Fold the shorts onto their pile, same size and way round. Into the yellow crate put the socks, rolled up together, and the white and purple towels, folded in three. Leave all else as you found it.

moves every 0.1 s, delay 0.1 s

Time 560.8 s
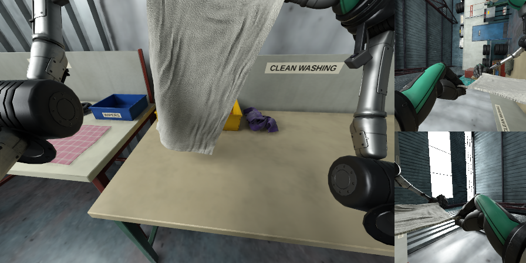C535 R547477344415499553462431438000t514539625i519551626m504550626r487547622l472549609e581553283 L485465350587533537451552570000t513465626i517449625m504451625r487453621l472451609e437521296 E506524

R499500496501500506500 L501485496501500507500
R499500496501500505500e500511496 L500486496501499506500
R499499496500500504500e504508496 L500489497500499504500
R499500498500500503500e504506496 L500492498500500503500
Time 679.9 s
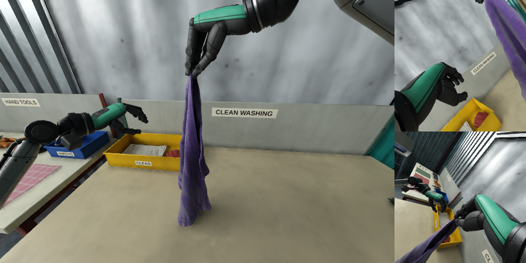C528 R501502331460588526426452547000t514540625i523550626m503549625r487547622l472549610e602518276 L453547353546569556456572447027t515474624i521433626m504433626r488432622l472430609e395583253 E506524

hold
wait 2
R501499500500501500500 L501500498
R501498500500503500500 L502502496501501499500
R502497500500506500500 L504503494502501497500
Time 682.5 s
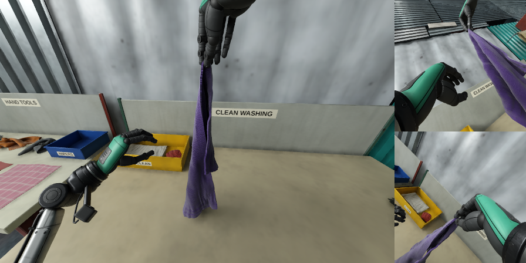C528 R509496332488591539476459588000t514540625i523550626m503549625r487547622l472549610e595498270 L466558335566532568478595476027t515474624i521433626m504433626r488432622l472430609e424608227 E506524

R503497500499512499500 L507506493505502495500e515504490
R503497500499511499500 L507506493505502495500e514503490
R503497500499511499500 L506506493505501495500e514502491
R503497500499511500500 L506506493504501496500e514502491
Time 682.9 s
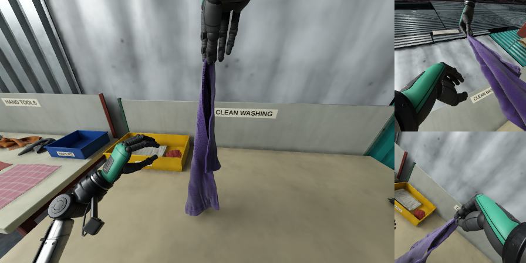C528 R511494332495592539490460591000t514540625i523550626m503549625r487547622l472549610e591494269 L469560332569523569484597484027t515474624i521433626m504433626r488432622l472430609e431610223 E506524

R503497499499511500500 L507506493504501496500e514502492
R503497499499511500500 L507505494504501495500e514501493
R503497500499511500500 L507506494505501495500e513501493
R503497500499511500500 L507506493505502495500e513500493
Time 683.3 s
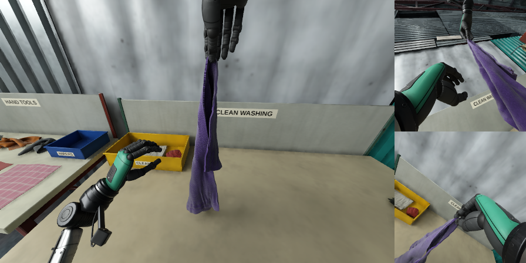C528 R512493332501592538504462592000t514540624i523550626m503549625r487547622l472549610e586491269 L472563330571514569490599490027t515474624i521433626m504433626r488432622l472430609e437610219 E506524

R503497500499511500500 L507506493504502495500e512500493
R503497500499511500500 L507505494504501495500e512500494
R503498500499511500500 L507506494504501495500e511501495
R503497499499511501500 L507506494504501495500e510500495
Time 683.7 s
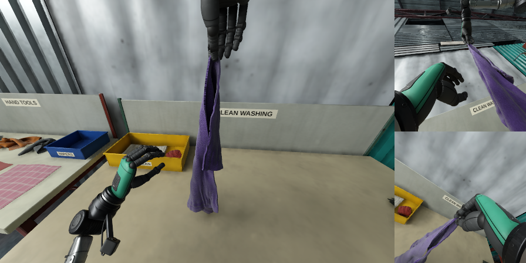C528 R514493332507593536519463591000t514540624i523550626m503549625r487547622l472549610e582488268 L475565327573505569497600496027t515474624i521433626m504433626r488432622l472430609e442611216 E506524

R503497500499511501500 L506506494504501495500e509500496
R503497500499511500500e488490494 L507505494505501495500e508499497
R503498500499511500500e487487490 L507506495505501495500e507500498
R504497499500511500500 L507505494505501495500e507499498
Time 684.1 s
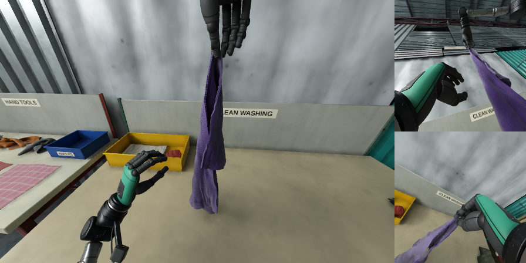C528 R515492332511594533533465588000t514540624i523550626m503549625r487547622l472549610e577485267 L478567324573495568504600503027t515474624i521433626m504433626r488432622l472430609e446610214 E506524

R504498499499511500500e487491493 L507506494504501495500e507500498
R503497500499511500500e485490491 L508505494504502495500e506500499
R503497500499512501500 L507505495504501495500e505500500
R503497500499512501500 L507505495505501495500e504500500
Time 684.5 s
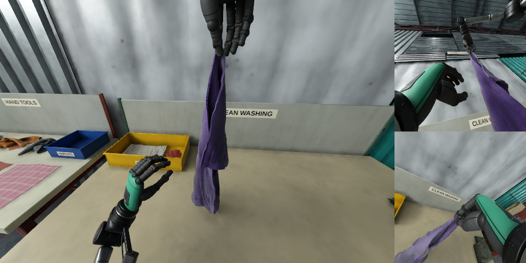C528 R517491332516594530547466582000t514540624i523550626m503549625r487547622l472549610e571481264 L481569322574485566512599509027t515474624i521433626m504433626r488432622l472430609e449610213 E506524

R503498500499511501500 L507506495504501495500e504500501
R504498500499511500500 L507505495504502495500e503500502
R504498500499511500500e485496496 L507505496504501496500e502500502
R504497500499511500500e484494493 L507505496505501496500e502501503
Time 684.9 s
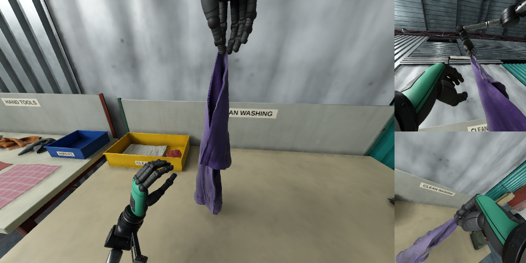C528 R518490332519595526560468574000t514541624i523550626m503549625r487547622l472549610e566480263 L484571320573476564519597515027t515474624i521433626m504433626r488432622l472430609e451610213 E506524

R503498500499511500500e484496495 L507506495505501495500e502501503
R503498500500511500500 L508505495504502495500e502501504
R503498500500511500500e485498498 L508505496504501495500e501501504
R503498501499510500500e483497495 L507505497504501496500e500501505
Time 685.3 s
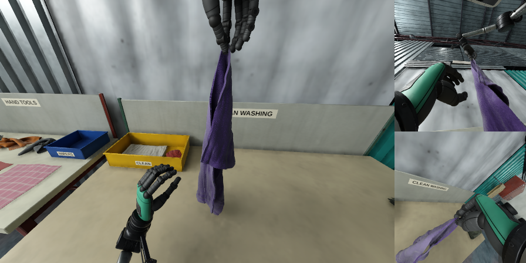C528 R520489332522595521571469564000t514541624i523550626m503549625r487547622l472549610e559478262 L487573318572467561526594520027t515474624i521433626m504433626r488432622l472430609e452610214 E506524

R503498500499509501500e483496493 L506504497504501496500e499501505
R502498500499507501500 L505503497503501497500e497501504
R502498499500505500500e490498495 L503502498502501498500e496501503
R501499500500503500500e494498496 L502501499e496500502
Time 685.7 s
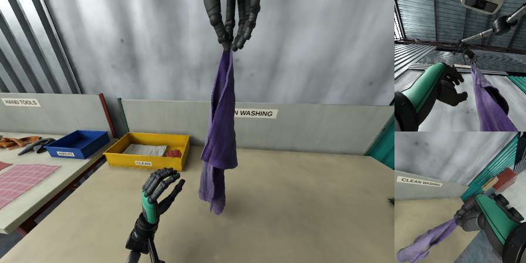C528 R521489332524596517578471555000t514541624i523550626m503549625r487547622l472549610e553477260 L489574316571460558531592525027t515474624i521433626m504433626r488432622l472430609e451611216 E506524

hold
hold
hold
hold
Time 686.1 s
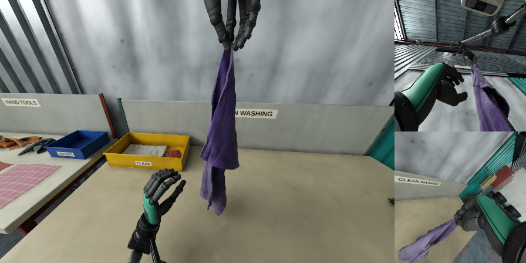C528 R521489332524596516580471553000t514541624i523550626m503549625r487547622l472549610e551477259 L490575316571459557532591526027t515474624i521433626m504433626r488432622l472430609e450611217 E506524

hold
hold
hold
hold
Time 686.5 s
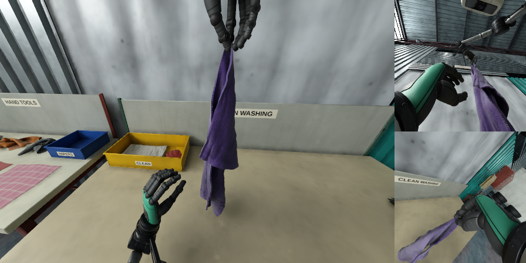C528 R521489332524596516580471553000t514541624i523550626m503549625r487547622l472549610e551477259 L490575316571459557532591526027t515474624i521433626m504433626r488432622l472430609e450611217 E506524

hold
hold
hold
hold
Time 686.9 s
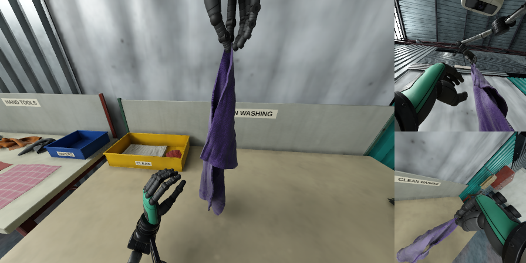C528 R521489332524596516580471553000t514541624i523550626m503549625r487547622l472549610e551477259 L490575316571459557532591526027t515474624i521433626m504433626r488432622l472430609e450611217 E506524

hold
hold
hold
hold
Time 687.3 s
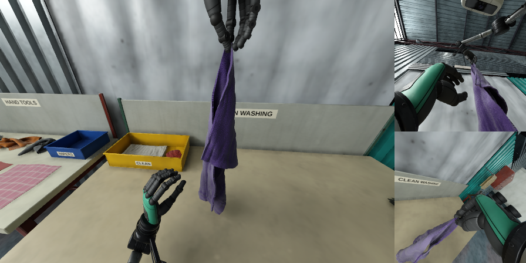C528 R521489332524596516580471553000t514541624i523550626m503549625r487547622l472549610e551477259 L490575316571459557532591526027t515474624i521433626m504433626r488432622l472430609e450611217 E506524

hold
hold
L500499500502500501500t500502500i500498500m500498500r500498500l500498500
L501498501504499502500
L502496502507499504500
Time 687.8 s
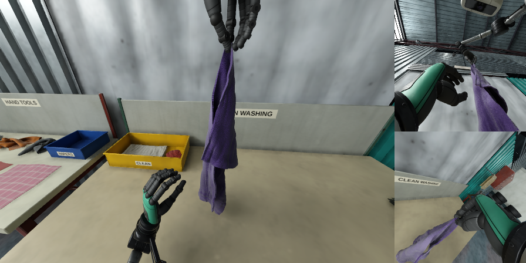C528 R521489332524596516580471553000t514541624i523550626m503549625r487547622l472549610e551477259 L490574316571459557531591527028t515475624i521432626m504432626r488431622l472430609e450611217 E506524

L503495503509499506500
L504494503511499508500
L504494504512499508500
L504493503513500508500
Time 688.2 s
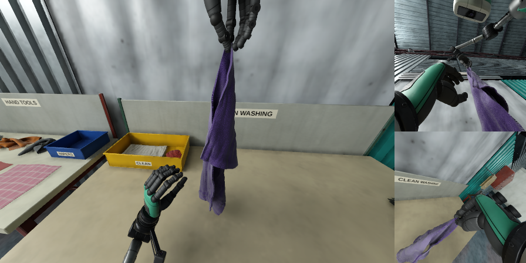C528 R521489332524596516580471553000t514541624i523550626m503549625r487547622l472549610e551477259 L491572317574458552523589540030t515476624i521431626m504431626r488430622l472429609e449612222 E506524

L504493503513500508500
L504493503513499509500e488500521
L504493504513499508500e488499521
L504493504512499508500
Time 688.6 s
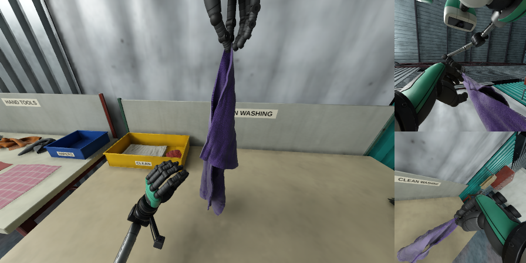C528 R521489332524596516580471553000t514541624i523550626m503549625r487547622l472549610e551477259 L493570319579458545512582556030t515476624i521431626m504431626r488430622l472429609e445612231 E506524

L504493504512499508500
L504493503513499509500
L504493503513499508500
L504493503513499508500
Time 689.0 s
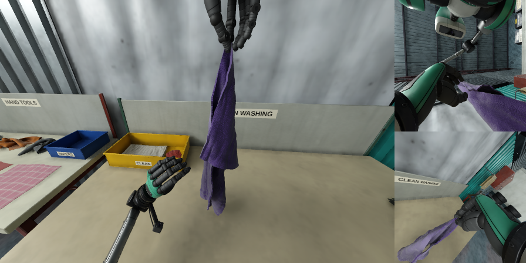C528 R521489332524596516580471553000t514541624i523550626m503549625r487547622l472549610e551477259 L494567320583460539502572570030t515476624i521431626m504431626r488430622l472429609e442611239 E506524

L504493503512499508500
L504492503512499509500
L504493503513499509500
L504493503513499508500
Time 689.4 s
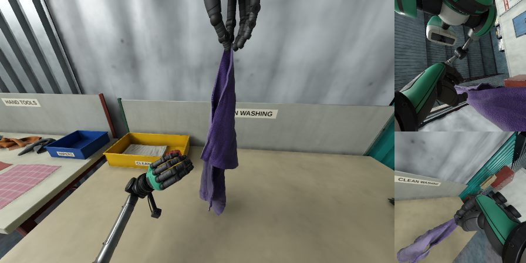C528 R521489332524596516580471553000t514541624i523550626m503549625r487547622l472549610e551477259 L496564321587464533493558581030t515476624i521431626m504431626r488430622l472429609e439610247 E506524

L504493503512499508500
L504493503511499507500e490493517
L504493503511499507500e491493516
L503495502508499506500
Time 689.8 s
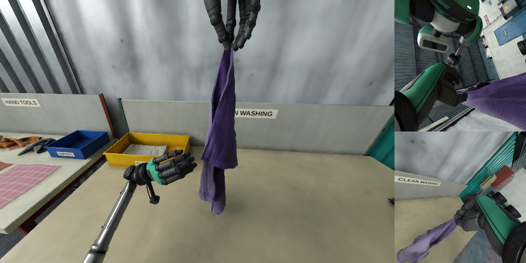C528 R521489332524596516580471553000t514541624i523550626m503549625r487547622l472549610e551477259 L498562322590468528487543590030t515476624i521431626m504431626r488430622l472429609e436607254 E506524

L502496501506500504500
L501498500503500502500
L500499500
hold
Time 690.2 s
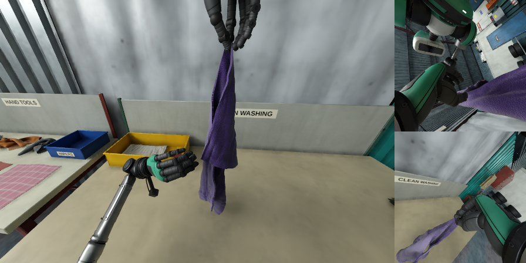C528 R521489332524596516580471553000t514541624i523550626m503549625r487547622l472549610e551477259 L499560323592471527484535592030t515476624i521431626m504431626r488430622l472429609e435605258 E506524

hold
hold
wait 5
L503499500
L506498501
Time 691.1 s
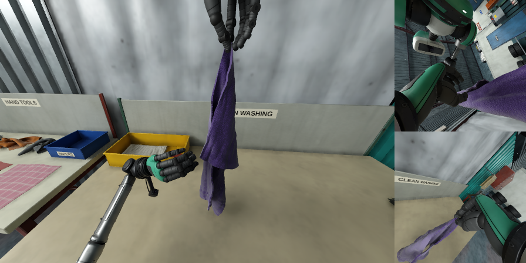C528 R521489332524596516580471553000t514541624i523550626m503549625r487547622l472549610e551477259 L499560323592471527484535592030t515476624i521431626m504431626r488430622l472429609e434605258 E506524

L511497501
L513495501
L516494500
L517495499
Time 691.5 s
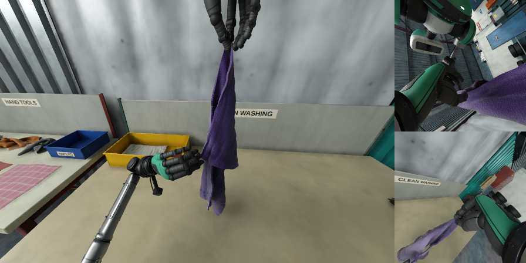C528 R521489332524596516580471553000t514541624i523550626m503549625r487547622l472549610e551477259 L503559323592471527484535592030t515476624i521431626m504431626r488430622l472429609e436605259 E506524

L516495498
L514495497
L512496497
L508497498
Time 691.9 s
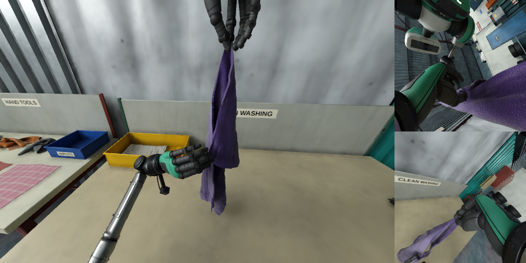C528 R521489332524596516580471553000t514541624i523550626m503549625r487547622l472549610e551477259 L510557323592471527484535592030t515476624i521431626m504431626r488430622l472429609e440605260 E506524

L504498499
hold
hold
L500500499
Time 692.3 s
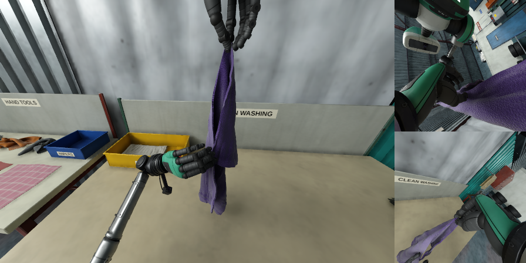C528 R521489332524596516580471553000t514541624i523550626m503549625r487547622l472549610e551477259 L511557322592471527484535592030t515476624i521431626m504431626r488430622l472429609e441605260 E506524

hold
hold
hold
hold
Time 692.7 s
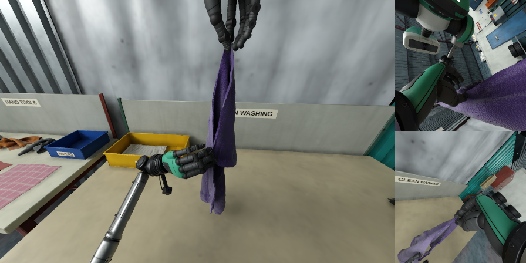C528 R521489332524596516580471553000t514541624i523550626m503549625r487547622l472549610e551477259 L511557322592471527484535592030t515476624i521431626m504431626r488430622l472429609e441606260 E506524

hold
hold
hold
hold
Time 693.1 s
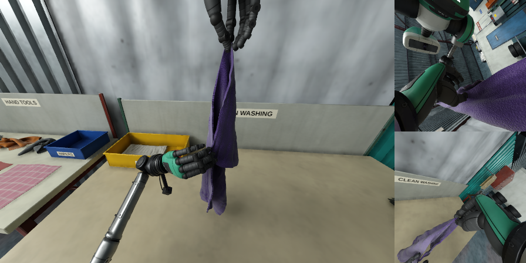C528 R521489332524596516580471553000t514541624i523550626m503549625r487547622l472549610e551477259 L511557322592471527484535592030t515476624i521431626m504431626r488430622l472429609e441606260 E506524

hold
hold
hold
hold
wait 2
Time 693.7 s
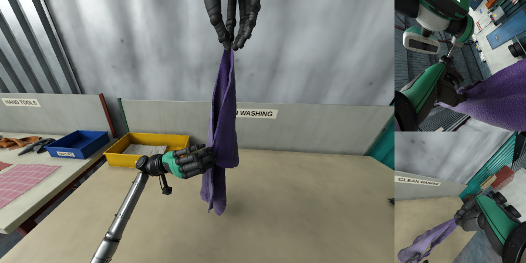C528 R521489332524596516580471553000t514541624i523550626m503549625r487547622l472549610e551477259 L511557322592471527484535592030t515476624i521431626m504431626r488430622l472429609e441606260 E506524

hold
hold
hold
hold
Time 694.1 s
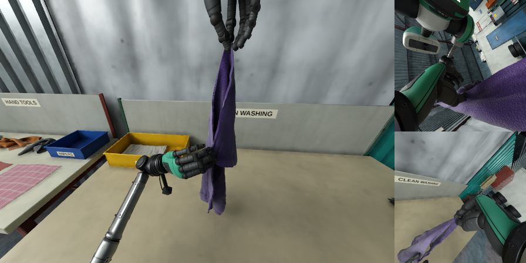C528 R521489332524596516580471553000t514541624i523550626m503549625r487547622l472549610e551477259 L511557322592471527484535592030t515476624i521431626m504431626r488430622l472429609e441606260 E506524

hold
hold
hold
hold
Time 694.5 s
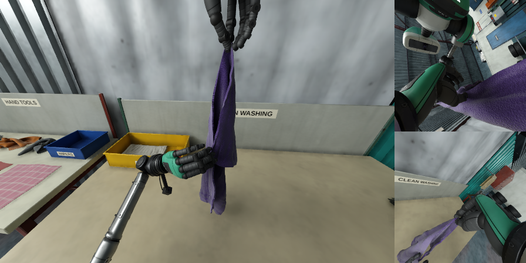C528 R521489332524596516580471553000t514541624i523550626m503549625r487547622l472549610e551477259 L511557322592471527484535592030t515476624i521431626m504431626r488430622l472429609e441606260 E506524

hold
hold
hold
hold
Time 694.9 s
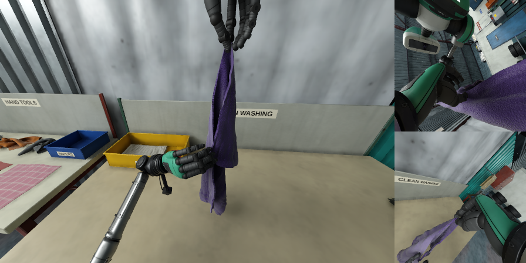C528 R521489332524596516580471553000t514541624i523550626m503549625r487547622l472549610e551477259 L511557322592471527484535592030t515476624i521431626m504431626r488430622l472429609e441606260 E506524

hold
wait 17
L500500498e493499500
L500500495e490499498
L499500492e491501495
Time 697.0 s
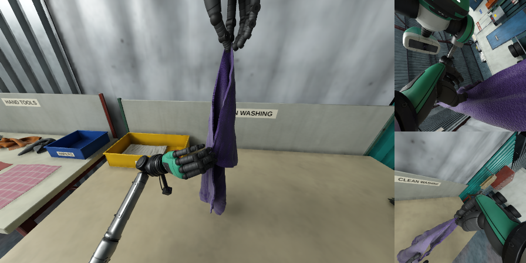C528 R521489332524596516580471553000t514541624i523550626m503549625r487547622l472549610e551477259 L511557322592471527484535592030t515476624i521431626m504431626r488430622l472429609e440605260 E506524

L499500490
L500500491
L502499492
L504500494e497500497
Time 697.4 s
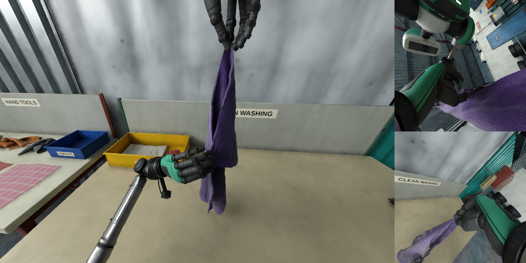C528 R521489332524596516580471553000t514541624i523550626m503549625r487547622l472549610e551477259 L511557318592471527484535592030t515476624i521431626m504431626r488430622l472429609e437606258 E506524

L505500496e495499499
L503500498e496499501
hold
hold
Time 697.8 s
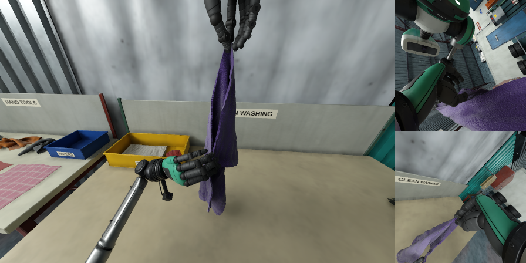C528 R521489332524596516580471553000t514541624i523550626m503549625r487547622l472549610e551477259 L513557317592471527484535592030t515476624i521431626m504431626r488430622l472429609e436606257 E506524

hold
hold
hold
hold
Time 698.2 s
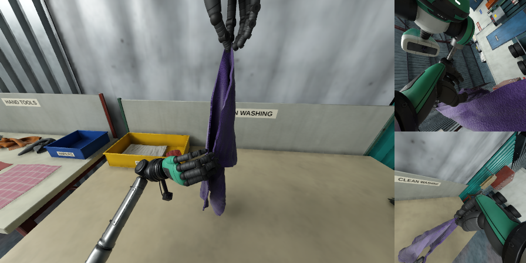C528 R521489332524596516580471553000t514541624i523550626m503549625r487547622l472549610e551477259 L513557317592471527484535592030t515476624i521431626m504431626r488430622l472429609e436606257 E506524

hold
hold
hold
hold
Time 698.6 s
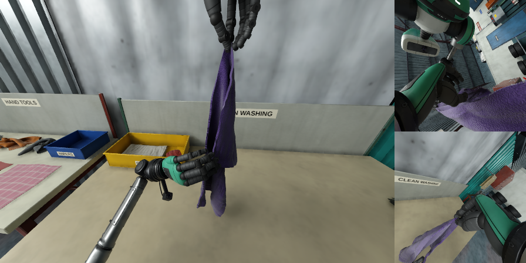C528 R521489332524596516580471553000t514541624i523550626m503549625r487547622l472549610e551477259 L513557317592471527484535592030t515476624i521431626m504431626r488430622l472429609e436606257 E506524

hold
hold
hold
hold
hold
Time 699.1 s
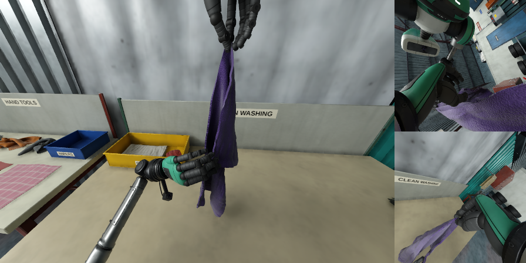C528 R521489332524596516580471553000t514541624i523550626m503549625r487547622l472549610e551477259 L513557317592471527484535592030t515476624i521431626m504431626r488430622l472429609e436606257 E506524

hold
hold
hold
hold
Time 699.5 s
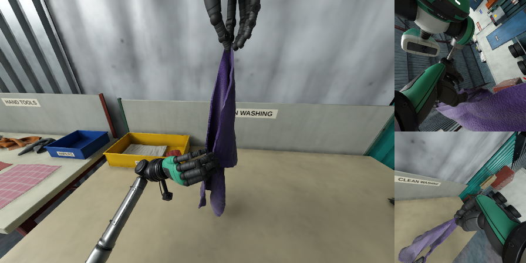C528 R521489332524596516580471553000t514541624i523550626m503549625r487547622l472549610e551477259 L513557317592471527484535592030t515476624i521431626m504431626r488430622l472429609e436606257 E506524

hold
hold
hold
hold
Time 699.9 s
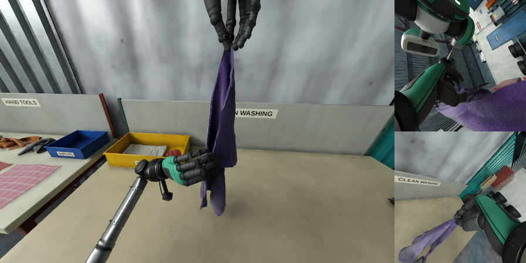C528 R521489332524596516580471553000t514541624i523550626m503549625r487547622l472549610e551477259 L513557317592471527484535592030t515476624i521431626m504431626r488430622l472429609e436606257 E506524

hold
hold
hold
hold
